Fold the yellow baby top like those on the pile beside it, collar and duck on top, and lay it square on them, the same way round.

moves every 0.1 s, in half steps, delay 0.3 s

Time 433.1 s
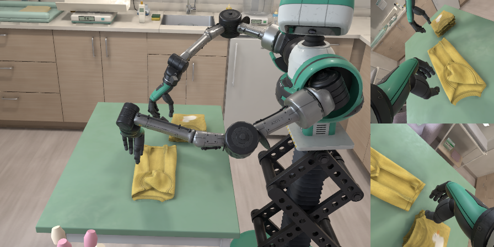C527 R483679614525597500403525501036t515521624i521572625m504573625r487573622l472575609e548601676 L465679539500600500502500400036t515479625i521428626m504428625r488427622l472425609e542641501

R526504452472514486500e498506498
R530502439465518483500e498514500
R535498431459524477500e498514500
R538492422452528472500e498516500
R539482416447534467500e501516504
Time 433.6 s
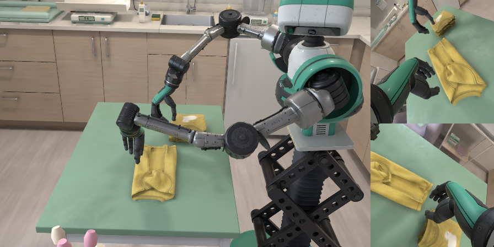C527 R488680604533592479406534505036t515521624i521572625m504573625r487573622l472575609e548602676 L465679539500600500502500400036t515479625i521428626m504428625r488427622l472425609e542641501

R538472412444540461500e501518504
R532462411441546456500e500516502
R523450414438552448500e500518502
R515444419435556440500e500524502
R503440431436560434500e500528502
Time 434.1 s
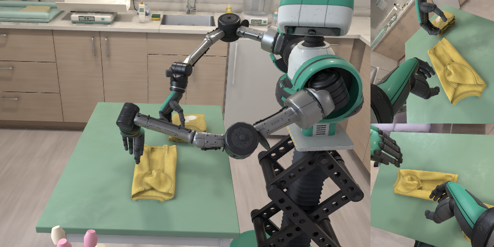C527 R498674580540560431423563509036t515521624i521572625m504573625r487573622l472575609e548606676 L465679539500600500502500400036t515479625i521428626m504428625r488427622l472425609e542641501

R486436443438564428500e503526506
R472442459438568420500e503528504
R461450477438570414500e502530502
R447460495439570411500e505528505
R435474513443570411500
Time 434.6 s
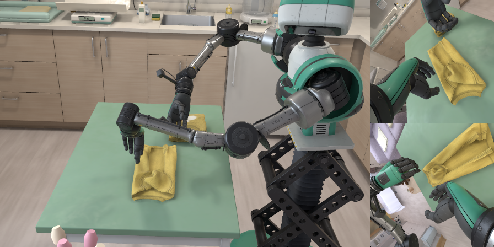C527 R497658561512499401466594495036t515521624i521572625m504573625r487573622l472575609e547611677 L465679539500600500502500400036t515479625i521428626m504428625r488427622l472425609e542641501

R427484530448570414500
R423492545451570420500
R427502556453568424500e507524505
R436514563457566425500e509526507
R449528568461564425500e509524505
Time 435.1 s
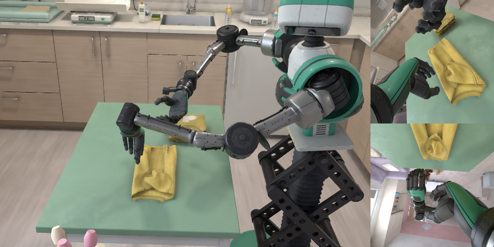C527 R477648563429473435524577441036t515521624i521572625m504573625r487573622l472575609e548618677 L465679539500600500502500400036t515479625i521428626m504428625r488427622l472425609e542641501

R465540569465560424500e509520505
R481548567470556425500e509518507
R497548565474550427500e509518507
R510546559476546431500e509516509
R523542553479540432500e509512509
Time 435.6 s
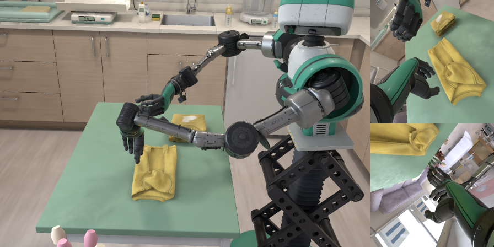C527 R462656583403522492515531406036t515521624i521572625m504573625r487573622l472575609e551624679 L465679539500600500502500400036t515479625i521428626m504428625r488427622l472425609e542641501

R535536546483534434500e509510507
R543526536483528438500e509510507
R548520526484524442500e507508505
R551514519484518444500e507508505
R550504513487514449500e507506505
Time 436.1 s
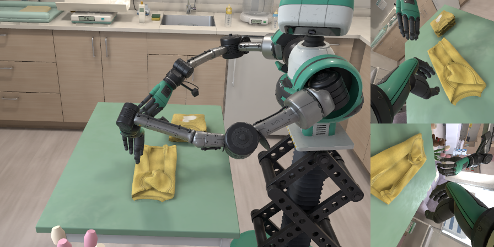C527 R469670598436576513490509401036t515521624i521572625m504573625r487573622l472575609e554627681 L465679539500600500502500400036t515479625i521428626m504428625r488427622l472425609e542641501

R548498510488510455500e507506505
R545494506489506461500e505506503
R539490505489504467500e505504503
R533490504492502473500e505504503
R527490502493502479500
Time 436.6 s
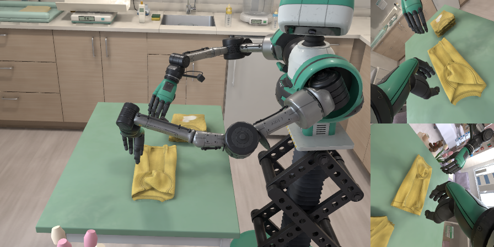C527 R483673602475597508479503402036t515521624i521572625m504573625r487573622l472575609e555629683 L465679539500600500502500400036t515479625i521428626m504428625r488427622l472425609e542641501

R518492502494500485500
R510494501497500490500
R504498501
hold
hold
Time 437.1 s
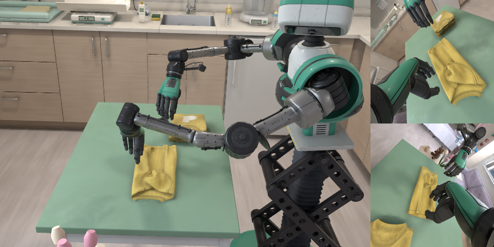C527 R492671602498600500478500403036t515521624i521572625m504573625r487573622l472575609e556629684 L465679539500600500502500400036t515479625i521428626m504428625r488427622l472425609e542641501

hold
R500502500e500512498
R500510500e499530494 L500498500
R502520500e501546494 Le497514492
R500526500e499552494 L500496500e494520489
R500530500500500498500e497556494 Le492528489
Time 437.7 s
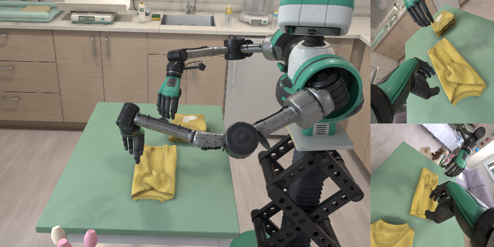C527 R493671603500600500478500403036t515521624i521572625m504573625r487573622l472575609e557632683 L465679539500600500502500400036t515479625i521428626m504428625r488427622l472425609e542642501

R500534500e495560495 Le492532489
R500538500e495562497 Le490534489
R502540498e495564497 Le488536489
R502538500e494564497 Le487538492
R500536500e494560497 Le487536492
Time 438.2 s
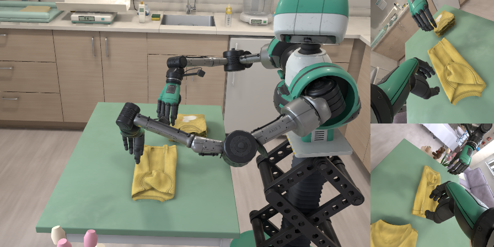C527 R493679603501600500478500403036t515521624i521572625m504573625r487573622l472575609e556648682 L465679539500600500502500400036t515479625i521428626m504428625r488427622l472425609e540649498

R500534500e494556497 L500498500e487532494
R502530498e495552497 Le487528494
R500526500e495544497 L500500500e489524495
R500518500e497536496 Le492518497
R502510500e499526494 L500500500
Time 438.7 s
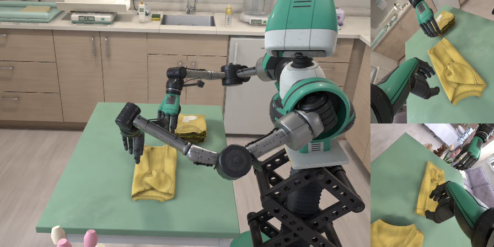C527 R493689602501600499478500403036t515521624i521572625m504573625r487573622l472575609e555664681 L465679539499600500502500400036t515479625i521428626m504428625r488427622l472425609e537659496

Re501518494
R502500500500500502500
hold
hold
hold
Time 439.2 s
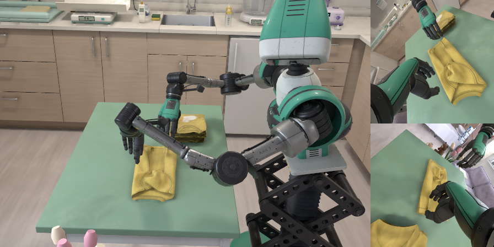C527 R493693602500600500478500403036t515521624i521572625m504573625r487573622l472575609e554670680 L465679539500600500501500400036t515479625i521428626m504428625r488427622l472425609e535661495

R500502500 L500504526
R500504500 L499504553
R500506500 L500506573
R500506500 L499508579
R500506500500498500500 L500510585
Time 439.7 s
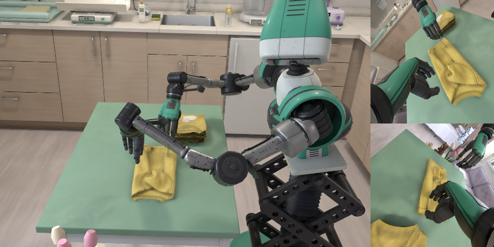C527 R493693602500600500478500403036t515521624i521572625m504573625r487573622l472575609e555670680 L465679543500600500502500400036t515479625i521428626m504428625r488427622l472425609e534662498

R500508500 L498510589
R500508498 L498512591
R500508498 L500514589
R500508500 L500518585
R500508500500498500500 L499520581
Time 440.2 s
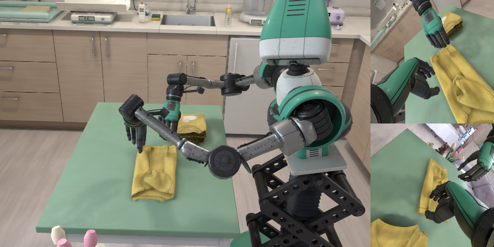C527 R493695602500600500479500402036t515521624i521572625m504573625r487573622l472575609e555671680 L465682565500600500502500400036t515479625i521428626m504428625r488427622l472425609e531662510

R500508500 L500522575
R502510498 L501522568
R500510498 L500524561
R500508498502498500500 L499526553
R500508498 L500526544
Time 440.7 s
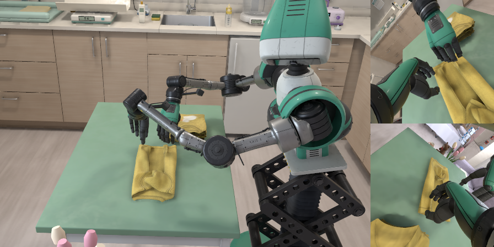C527 R493697602500600500479500402036t515521624i521572625m504573625r487573622l472575609e555671680 L465687587501600499501499400036t515479625i521428626m504428625r488427622l472425609e530662523

R500508498 L501526536
R502508500 L502526528
R502506500 L503528522e501502506
R502506498500498500500 L502526516e500500498
R500506498 L501522510e500500498
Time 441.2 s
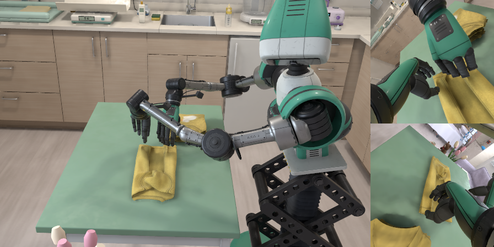C527 R492700602500600501480501402036t515521624i521572625m504573625r487573622l472575609e555672679 L465694599501600500502500400036t515479625i521428626m504428625r488427622l472425609e530662531

R500504498 L501520506
R500504500 L501516504
L502510502
hold
L500500500500498500500
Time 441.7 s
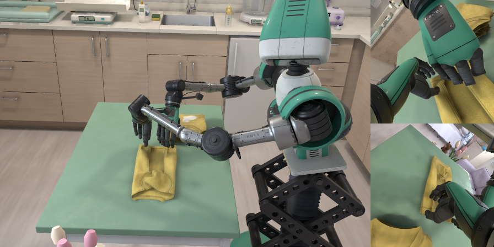C527 R492701601500600501481501402036t515521624i521572625m504573625r487573622l472575609e555673679 L465701603500600500502500400036t515479625i521428626m504428625r488427622l472425609e530662532

hold
hold
R499502504498500500500t500502500i500498500m500498500r500498500l500498500 L500500502t500498500i500503500m500502500r500502500l500503500
R497504508496500501500t500503500i500499500m500499500l500497500 L501504506498500500500t500494499e496490503
R497506510494500501500t501513498i500494499m500497499r500498500l500498500 L499506508496500501500t500498500i500502500l500502500e495486505
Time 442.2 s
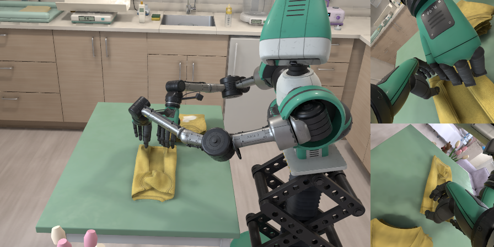C527 R492701601500600501481501402036t515521624i521572625m504573625r487573622l472575609e555673679 L466702603501600500502500400036t515479625i521428626m504428625r488427622l472425609e530662532

R496508513494500501500t500501500i500500501m501500500 L499506508496500501500e497486508
R498510512492500501500t501509498i500495499m500497499 L501508508496502501500e497490508
R497512508492500501500t499495502i500501501m500499501 L499508506496502501500e497490508
R499516506492500501500t500495501i500501500 L499514504496500501500e497492508
R499514506492500501500 L498512502496500501500e499492506
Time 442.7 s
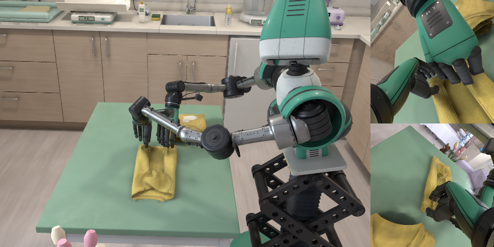C527 R491703604500600496481496402027t515528623i521569625m504571625r488571622l472573609e558673680 L466703604500600497502497400031t515476624i521430625m504430625r488429622l472428609e530659533

R501514504492500501500 L500512502496500501500e499492506
R500516502494500501500t500499500 L502514502496500501500e499494506
R500512500494500503500 L502512502496500501500e499494504
R502510500 L500510500e498494502
R502508502498500500500 Le498498502
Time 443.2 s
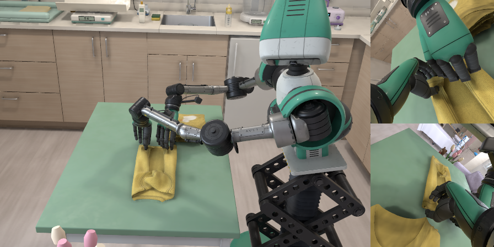C527 R491707605499599489481489402031t515524624i521570625m504570625r488571622l472573609e561675681 L465707605500600493502493400031t515476625i521430625m504430625r488429622l472428609e529657535

hold
hold
hold
R500508498t501501500m500499500r500496500l500496500 L499504496t500496499i500501500m500501500r500505500l500505500
R499508496498500500500t501508499i500496499m500497499r500494500l500494500 L499504494498500498500t501488497i500505499m500503499r500507500l500506500
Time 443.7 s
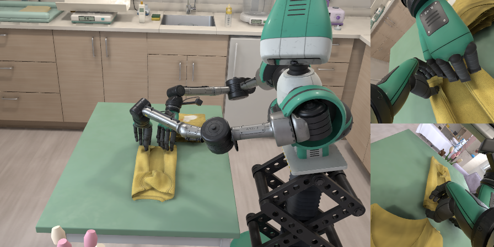C527 R491708605497599487481486403030t515524624i521570625m504570625r488571622l472573609e562676682 L466708606500600492502492400031t515476625i521431625m504430625r488429622l472428609e529657536

R499508494t502517496i500491498m500495498 L499504494t502479494i500511497m501506498e495494495
R499508492t502519495i500490498m500495498r500497500l500497500 L499504494498500500500t503472490i500515496m501508497l500503500e495492491
R499506492498500500500t502522492i499488497m500493498r500497500l500497500 L499502492i500512497m500507498r500502500l500502500e497494490
R499502496498500500500t502518493i499489497m500493499r500497500l500497500 L499500494498500500500i500509497m500505499r500503500l500503500e497492494
R502502498i499491497m500494499r500497500l500496500 L499500496t502487494i499511496m500506499r500503500l501504500e497494496
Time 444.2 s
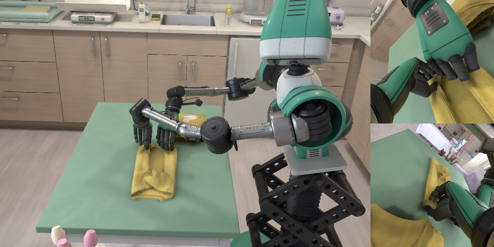C527 R491709604497599486481486403010t516538621i521562624m504565623r488565622l472567609e562677681 L465708605500600491502491400005t516458620i521440623m504436623r488436621l472434609e528656534

R499502496498500500500t502513495i500490497m501494499r500497500 L499502496t502486494i499512496r500503500e497496496
Rt502514494i500488497m501493499r500496500l500497500 L499502494i499513496m500506499r500503500l500503500
R499502494l501497500 L499502494498500500500t502485494l500502500
Rt502515493i499486496m500493498r500497500l501497500 L501502494t502484493i499514495m500507498r500503500l500502500
R499504496t502517492i499486495m500493498r500497500l500497500 Li499515495l500502500
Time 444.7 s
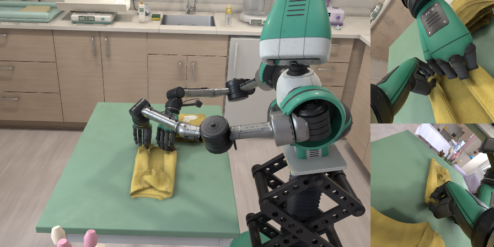C527 R491708603497599484481484403000t517545620i521560624m504560624r488560622l472562609e562677681 L465708603500600490502490400001t516455620i521439624m504439624r488440622l473438609e528654533

R499504496498500498500m500493498r500497500 L499504496498500500500t502483492m500507498r500502500l500502500
Rt502518492i500485495m500493498l500498500 Li500516495l500502500
Rm500493498r500498500 Lm501508497r500501500
R500504500500500500500t502519491m500492497l500498500 L498504498498500498500t502482491i500517494r500502500l500502500
Rt502520491i499484494r500498500l500498500 Lt502481491
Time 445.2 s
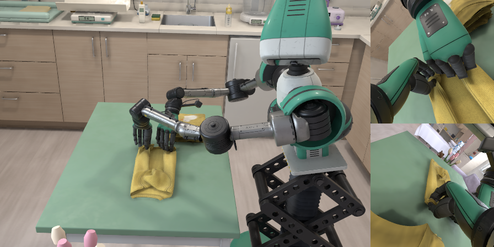C527 R491708602497598483481483403000t516544620i520559625m504558624r487556622l472558609e562677681 L466708603500599489502489401001t516455620i520439625m504440625r488443622l472441609e528654533

Rm501492497 Lm500508497
hold
Rt502520490i499483493m501491497r500498499l500499500 Li498517494r500501500
Lt502480491l500501500
Lt502480490
Rt502521490i500482493l500499500 L500506498t502479490i499518493m501508497r500501500
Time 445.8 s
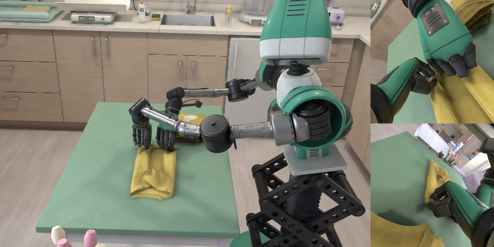C527 R491708602497598482481482403000t517545621i520559625m504557625r487553622l472555609e562677681 L465708603500599488502488401000t517456621i521440625m504441625r488446622l472444609e528654534

R500500498 L500500498500500500500l500501500
R500492498504500499500r500499500 L500492498502500500500
R499482496506500499500m500491496r500498500 L500482498504500501500m500509496r500501500
R501474494506502499500t502521489 L501474496506500501500t501478489
R503470492506502499500i500481493 L501470492506500501500
R501468490506500499500l500499500 L501468490506500499500l500501500
R500466486506500499500 L500466486508500499500i498519493
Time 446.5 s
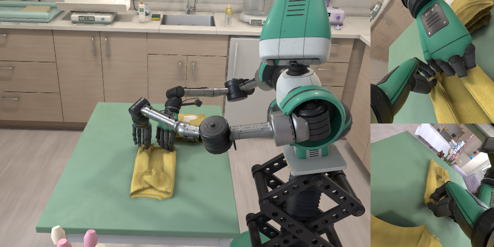C527 R490706602497599485481485403000t517545622i520559626m504555625r487552622l472554609e560676680 L465705602500600490502490400000t517456622i522440626m504442625r488447622l472445609e527654530

R500464482506500501500t502522489 L502466482508500499500
R501462476508502501500r500499500 L501464476508500501500
R500460472508502499500 L500464472510500501500m500509496r500501500
R502462467508500499500m501492497 L502464467510500499500
R501464464508500499500 L501464464510500499500
